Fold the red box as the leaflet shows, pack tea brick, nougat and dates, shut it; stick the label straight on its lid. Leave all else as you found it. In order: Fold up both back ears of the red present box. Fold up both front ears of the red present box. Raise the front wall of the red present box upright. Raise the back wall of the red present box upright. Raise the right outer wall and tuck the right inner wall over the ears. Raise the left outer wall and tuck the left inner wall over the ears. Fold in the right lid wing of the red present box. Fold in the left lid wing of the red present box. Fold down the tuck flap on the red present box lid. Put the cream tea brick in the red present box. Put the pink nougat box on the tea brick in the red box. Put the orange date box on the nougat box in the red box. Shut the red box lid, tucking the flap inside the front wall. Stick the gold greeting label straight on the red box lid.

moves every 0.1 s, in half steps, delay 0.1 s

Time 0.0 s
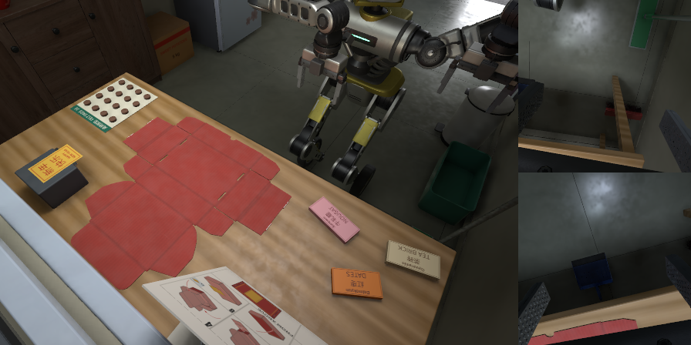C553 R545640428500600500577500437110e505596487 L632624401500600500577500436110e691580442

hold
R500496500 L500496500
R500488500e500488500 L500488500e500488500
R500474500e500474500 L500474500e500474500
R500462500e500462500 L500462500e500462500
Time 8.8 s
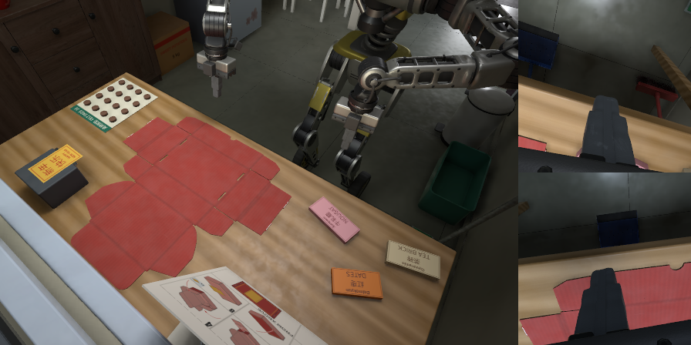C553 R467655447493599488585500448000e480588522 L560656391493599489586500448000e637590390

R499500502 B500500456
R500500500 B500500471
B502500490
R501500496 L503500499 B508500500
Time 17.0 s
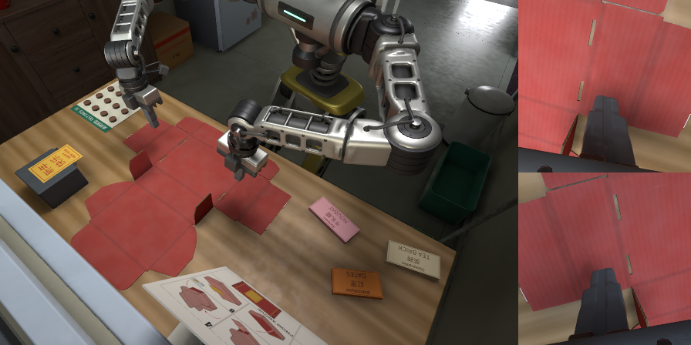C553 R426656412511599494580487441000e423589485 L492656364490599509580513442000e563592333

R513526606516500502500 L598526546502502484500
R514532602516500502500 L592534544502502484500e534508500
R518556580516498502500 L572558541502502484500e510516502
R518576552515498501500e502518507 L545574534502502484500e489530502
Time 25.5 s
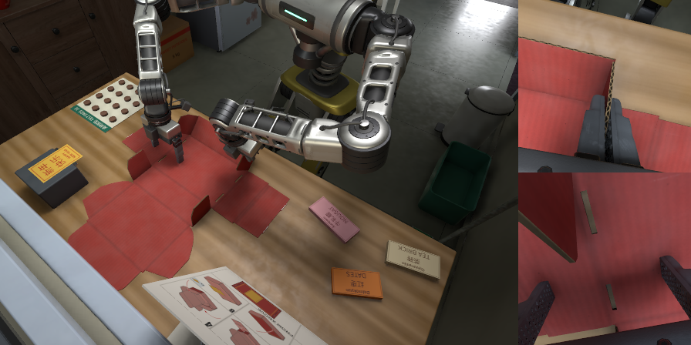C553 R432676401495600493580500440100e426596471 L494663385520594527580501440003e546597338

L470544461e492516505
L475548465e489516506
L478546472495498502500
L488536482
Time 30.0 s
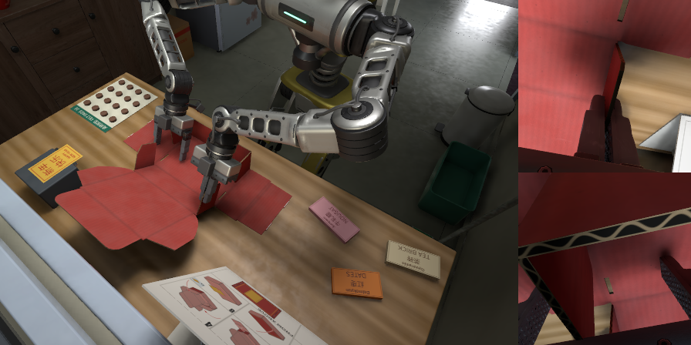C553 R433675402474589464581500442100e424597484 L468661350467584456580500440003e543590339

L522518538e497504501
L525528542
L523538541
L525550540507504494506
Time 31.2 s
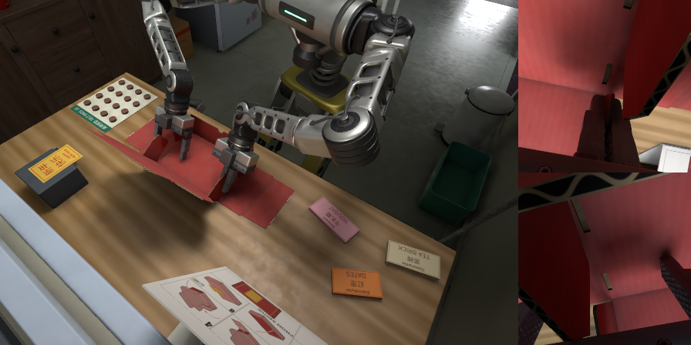C553 R433675402473589463581500442100e424597484 L478670363466582454581500441003e541596340

R499524504500502500460
R499524504500502500460
R502524505500502500460 L500518500504502495500
R502524505500502500460
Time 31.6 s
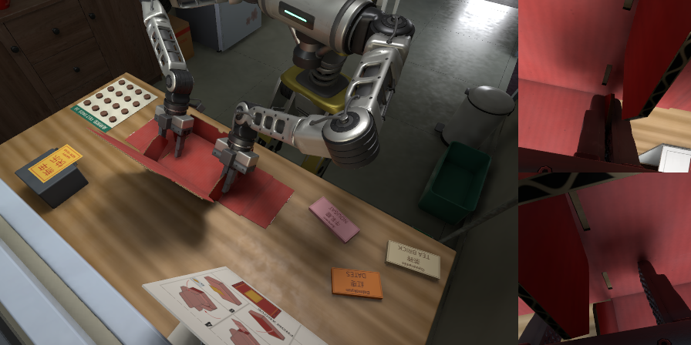C553 R432675402473589463581500441062e424597484 L478670363466582455580500441003e541596340

R500524506500500500469
hold
R500524506
hold
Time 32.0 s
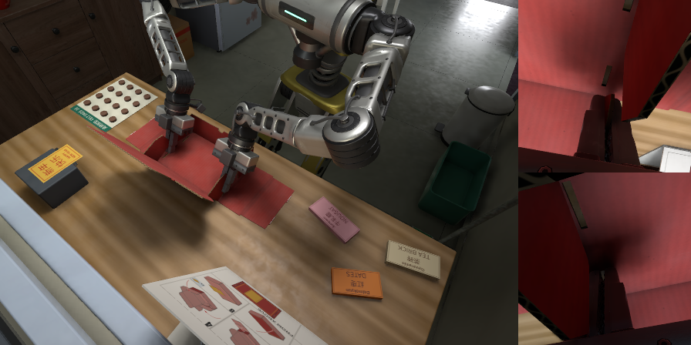C553 R433675402473589462581500441003e424598484 L478671363466583455580501440003e541596340

hold
L500508500501500498490
L500500500500500500521
hold
hold
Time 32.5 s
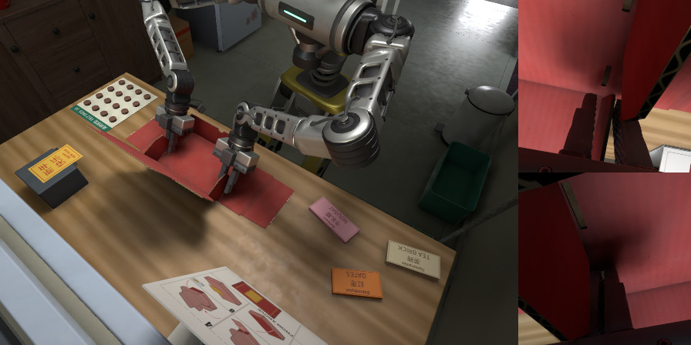C553 R433675402472588463581500441003e424598484 L478670363465582455580501440024e542597340

hold
L498502499503500497500
L498498499513500490500e503486497
L499494497524498482500
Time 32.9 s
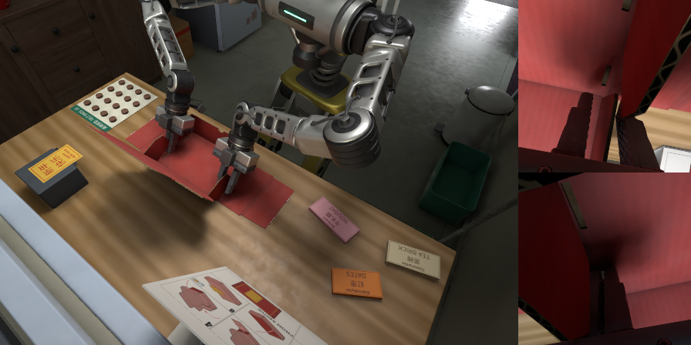C553 R433675402472588463581500441003e424598484 L478670363467584457580501440024e542596340

L498492499530498477500
L499492502530498477500
L499492502530498477500
L499490502530498477500
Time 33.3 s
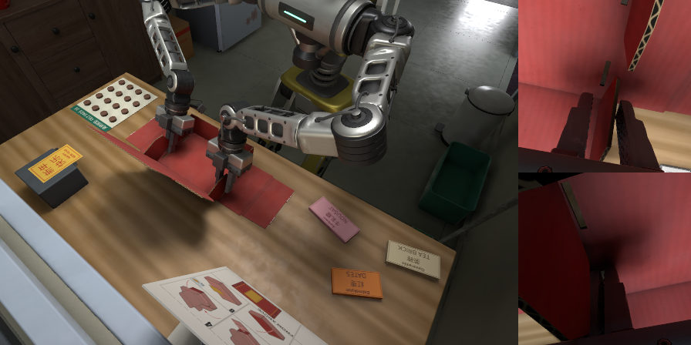C553 R433675402472588463580500441003e424598484 L478668363482595476581500441024e544593338

L499490502532500478500e497494501
L499492502529500479500e495498502
L499496502518500486500e495502502
hold
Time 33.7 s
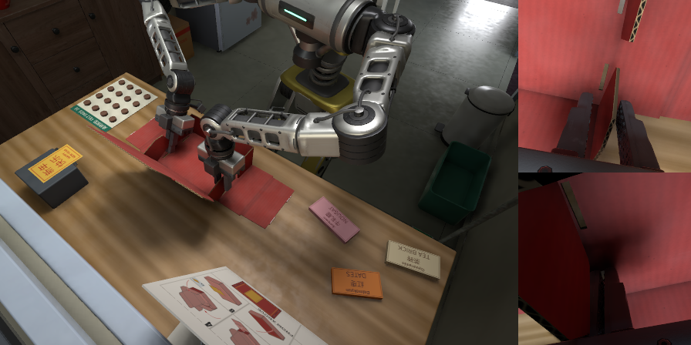C553 R433675402472588463580500441003e424597484 L478666364497600497581501442024e543592338

hold
L500502500500498500476
hold
L498502499500500500500
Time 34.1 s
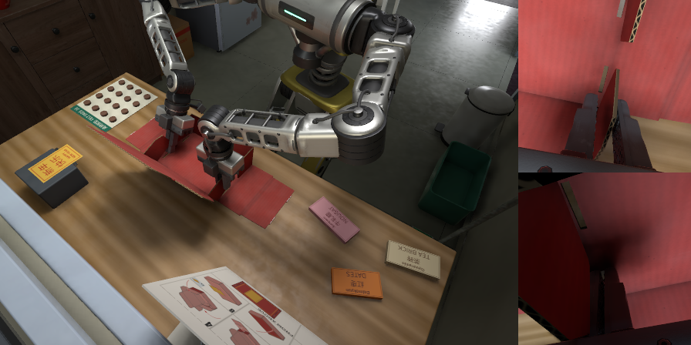C553 R433675402472588463580500441003e424598484 L478666364498600498582500442003e543592339

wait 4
L499502497
L498504495
hold
hold
R500524506501500498527
hold
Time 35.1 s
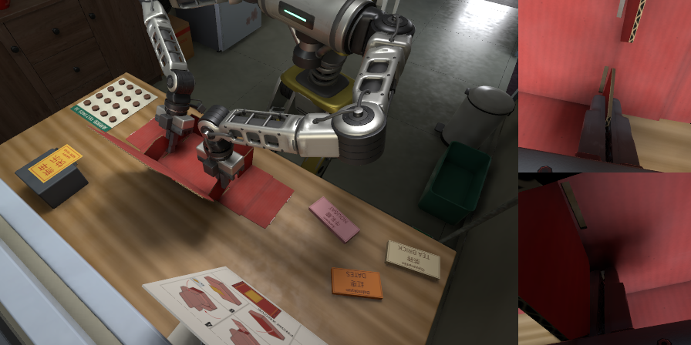C553 R433675402472588463580500441004e424598484 L478666364498600499581501442002e543592339

R505524504501498498500
hold
L498508499492500505500
L501510503482500512500
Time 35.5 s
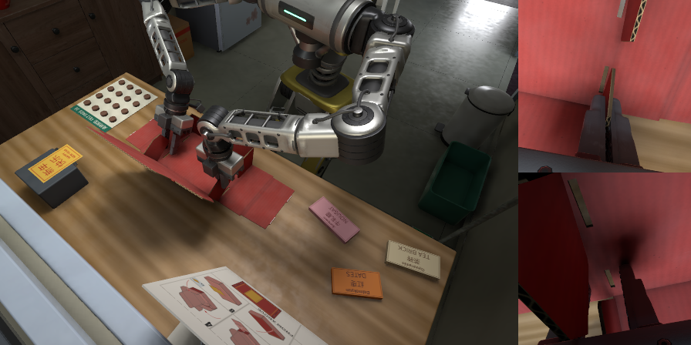C553 R432675403472588463580501440029e424598484 L478666364499600499581500442002e543592339

L505514504476500517500
L505514504475500516500
L505516504475500516500
L505516504475500516500e490502505
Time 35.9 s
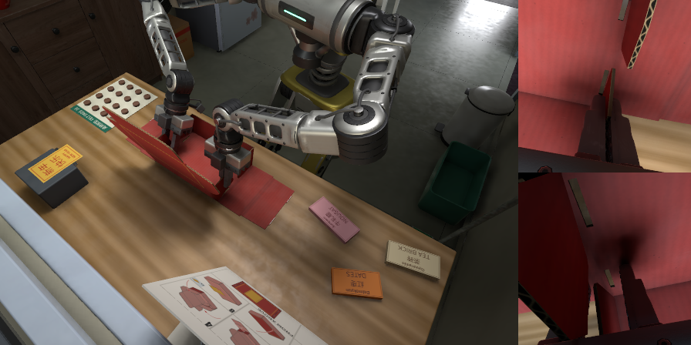C553 R432675402472588463580501440029e424598484 L479667366487597481581500442002e544592338

L505516504475498516500e484504507
L503518503476498517500e484508507
L501514503482500512500e486514508
L500510500492500505500e492510505
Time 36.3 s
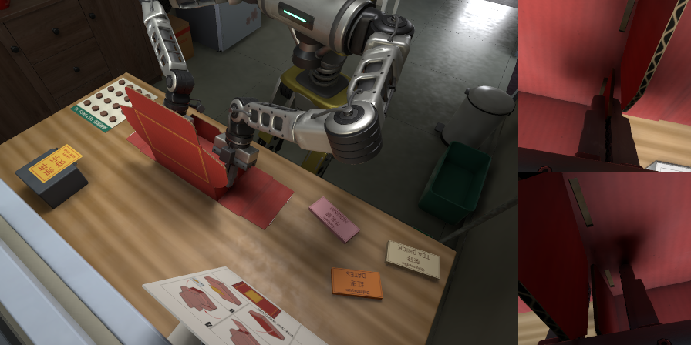C553 R432675402472588463580500440029e424598484 L480670367474590464582500442002e542592339

hold
hold
hold
L499504497503500497500
R507524503501498498471
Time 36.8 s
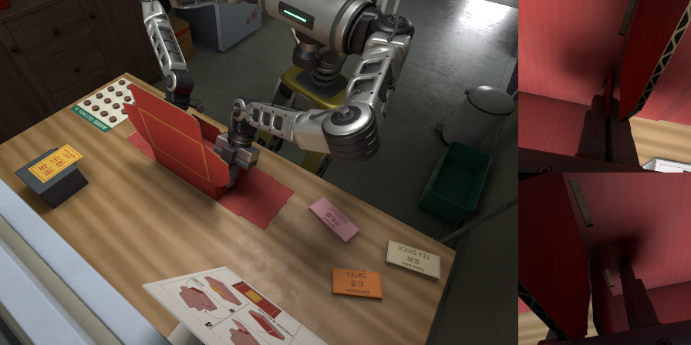C553 R432675402472588463580501440029e424598484 L480670367473589462582500442002e541593340

L499504497503500497500
hold
hold
hold
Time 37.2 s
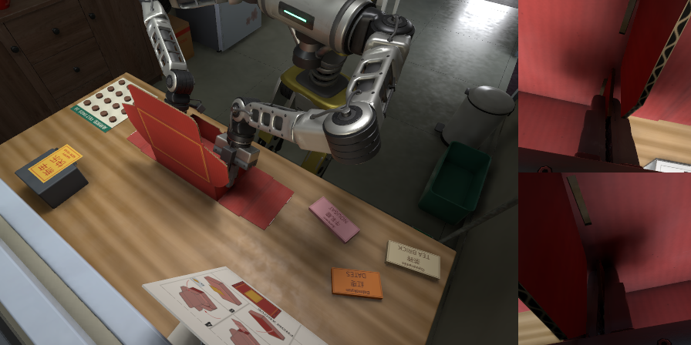C553 R432675402472588462580500440002e424598484 L480670367474589463581500442002e541593340

hold
L499504497503500499534
hold
hold
hold
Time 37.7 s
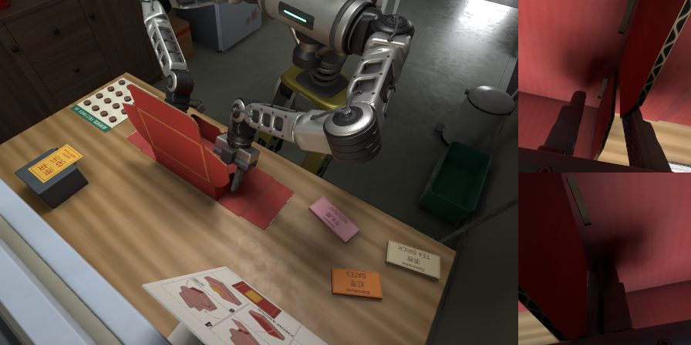C553 R432675402472588462580500440002e424598484 L480670367474590464581500442036e541593340

L505504508500500500500
L516510525497502501500
L522516532
L518522526
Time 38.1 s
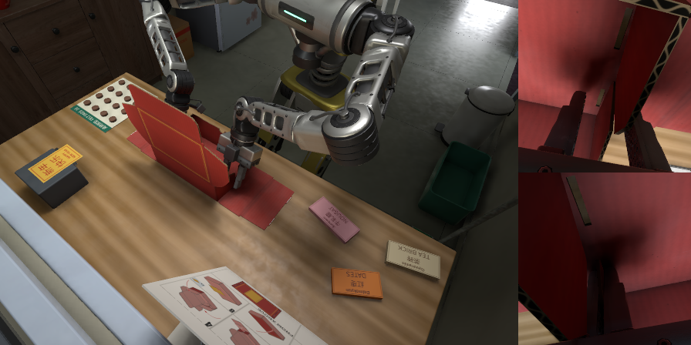C553 R432675402472588462580500440002e424598484 L483671370473589463581500441036e541594340

L509524514
L502520505
L499516497
L496518494497500501500
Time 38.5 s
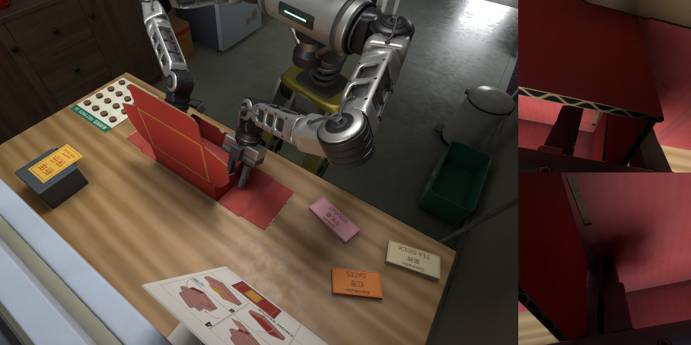C553 R432675402472588462580500440002e424598484 L485675373473589463581500441036e540598341

L494522489e494508504
L492524486495500502500e492506505
L491524486
hold
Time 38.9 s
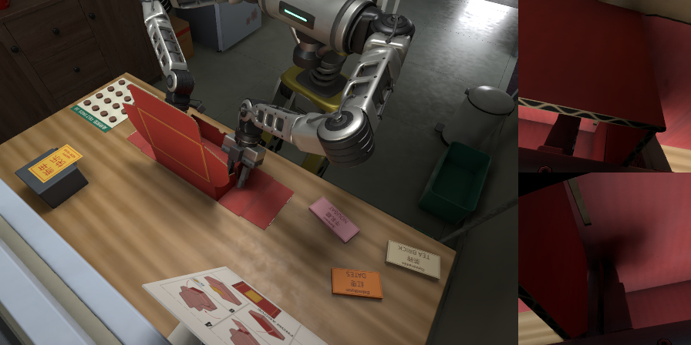C553 R432675402472588462580500440002e424598484 L484675372472589463581500441036e539597341

hold
hold
L491524484492498505500
L488522480491500507500
hold
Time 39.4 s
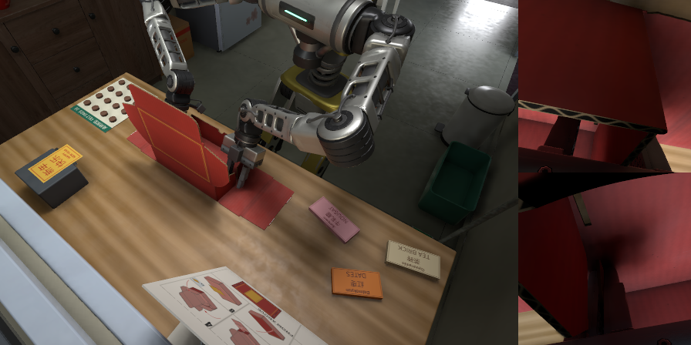C553 R432675402472588462580500440002e424598484 L483675372472588462580500441036e539597341

hold
hold
L494522487495498502500
hold
hold
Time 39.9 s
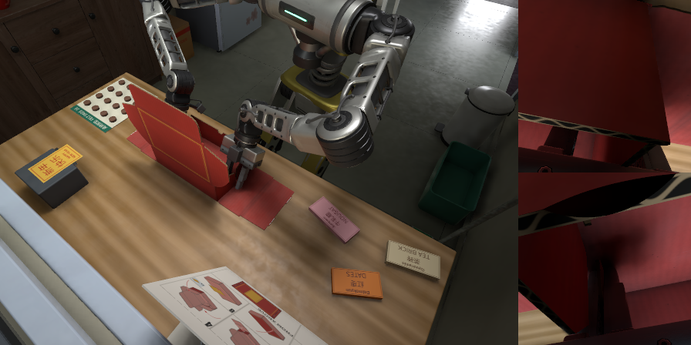C553 R432675402472588462580500440002e424598484 L483675371471587461580500440036e539597341

L495522485
L495522485494498504500
hold
L497522486495500502464
hold
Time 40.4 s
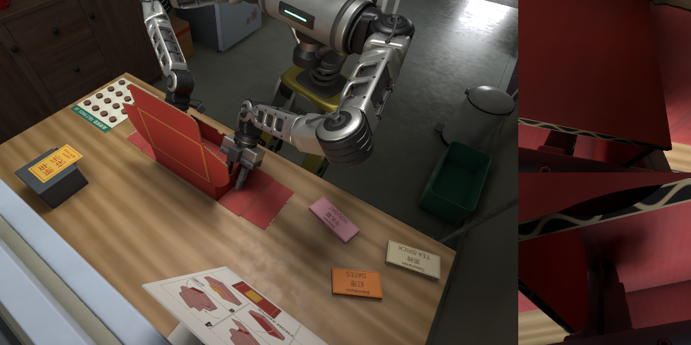C553 R432675402472588462580500440002e424598484 L483675371470587460580501441036e539598341

hold
hold
hold
hold
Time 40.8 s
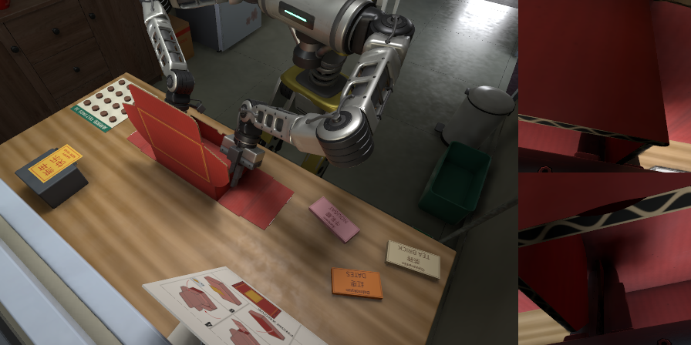C553 R432675402472588462580500440002e424598484 L483675371470587460580500441003e539597341

R503514503503498497522
R500502500
R501488498
R501464496
R498434506506500496500 L497524490
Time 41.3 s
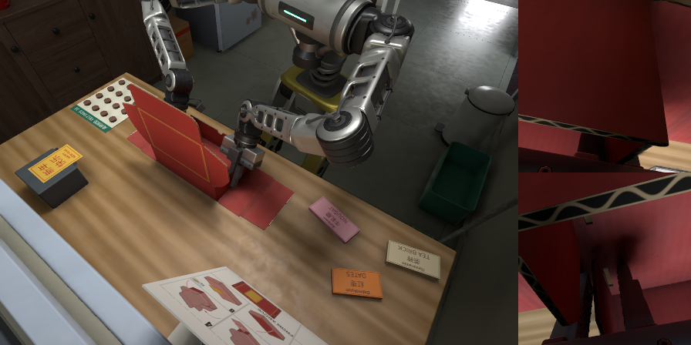C553 R432674402473589463581500441024e424597484 L483675371470587460580500440003e539597341

R495414518514500491500
R484416530518500488500
R469432542518500486476
R449466555518500486500
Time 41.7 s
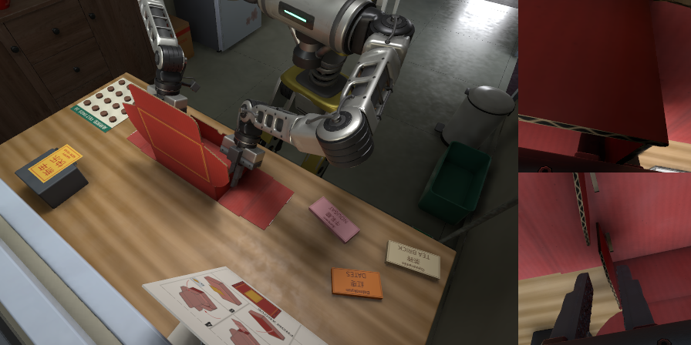C553 R431657406478593470581500441024e423587489 L483675371470587460580500440003e539597341

R433498562518500488500e504490546
R425516566518500488500e504498545
R426520564518500488500e504502534
R429534561518500488500
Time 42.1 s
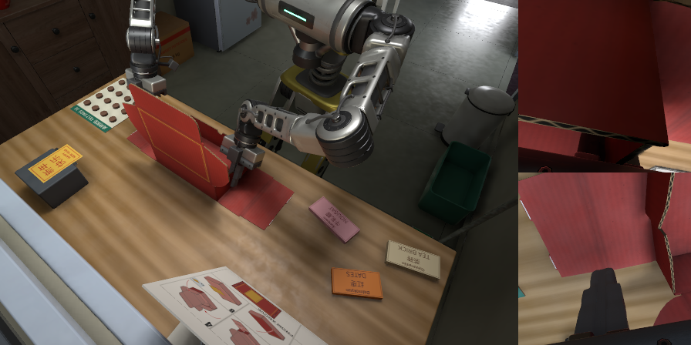C553 R418654420488598483581500441000e424584499 L483675371470587460580500440003e539597341

R434550554518500488500
R445570543517500489500
R456576530517500489500
R475550516511500494500
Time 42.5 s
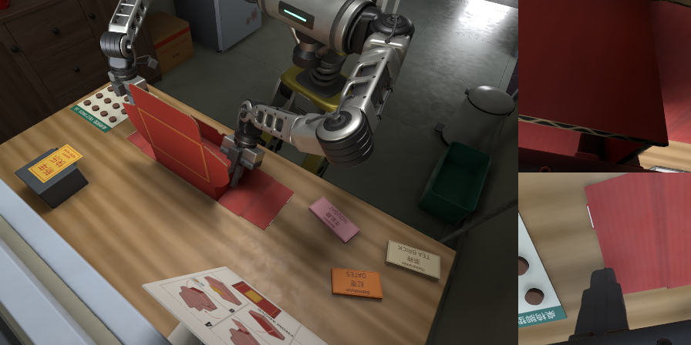C553 R405664432497600495581499441000e424588501 L483675371470587460580500440003e539597341

R490518503
hold
hold
hold
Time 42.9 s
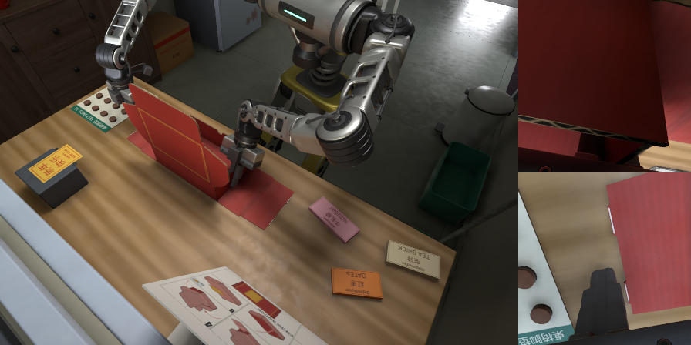C553 R401670434500600500581500441000e424590498 L483675371470587460580500440003e539597341

hold
R497504497
hold
R499504497
hold
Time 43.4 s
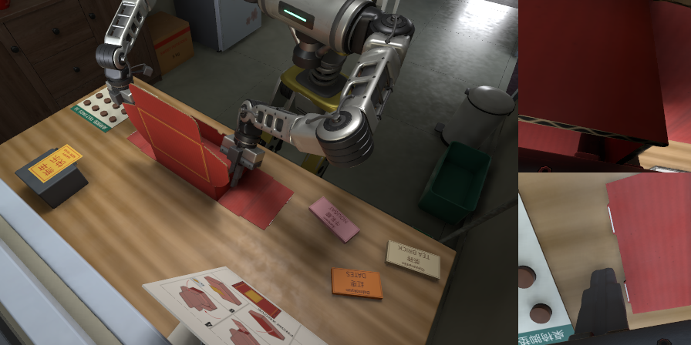C553 R401670434500600500581500441000e424590498 L483675371470587460580500440003e539597341

hold
R501530496
R504554495
R509542493
R511514487
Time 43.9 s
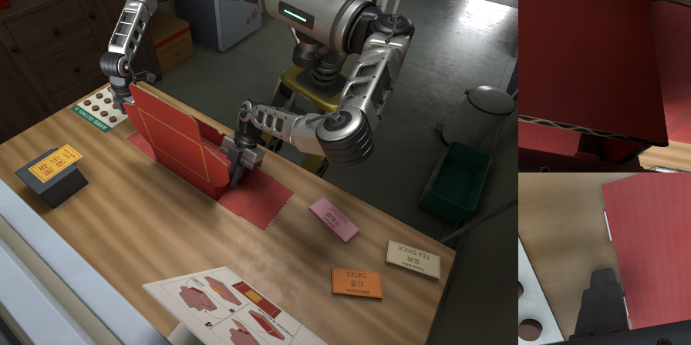C553 R402677433500600500581500441000e424593496 L483675371470587460580500440003e539597341

R511504487
hold
R504494495495500502500
R505482493490500505500
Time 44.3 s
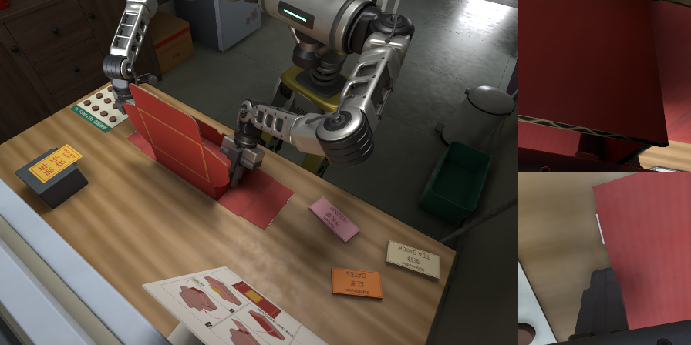C553 R403677433499600500581501441000e423593495 L483675371470587460580500440003e539597341

R507470492483500504500
R511462489480500501500
R514460486479500494500
R520464482479500488500e505486532
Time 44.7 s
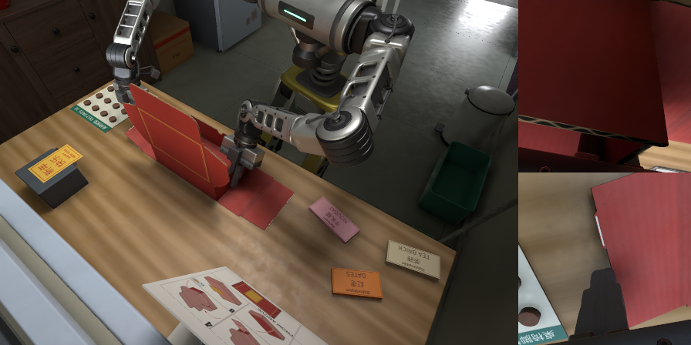C553 R404670432496599488580496440000e424591502 L483675371470587460580500440003e539597341

R529476475482500480500
R538488469484500475500
R543494465485498473500
R546500464487496473500
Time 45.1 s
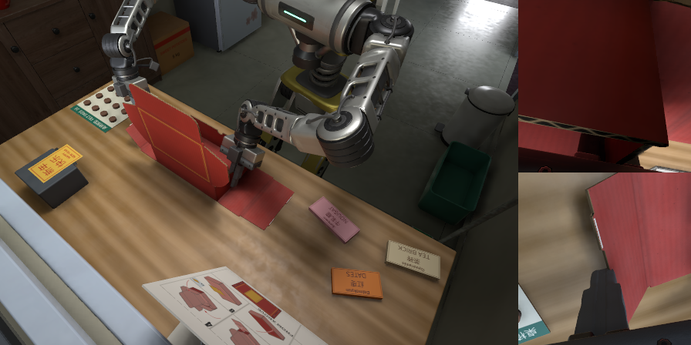C553 R410665428509597476578478442000e425590507 L483675371470587460580500440003e539597341

R541500466488498476500
R538506469492498482500
R519526484505498493500
R496548499517498506500
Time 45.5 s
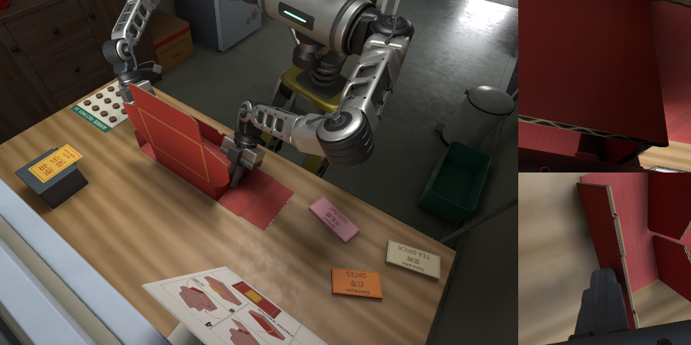C553 R418665422523592470575463445000e425592504 L483675371470587460580500440003e539597341

R486562508527498519500
R490560505529498526500
R505536493519498518500
R517510485
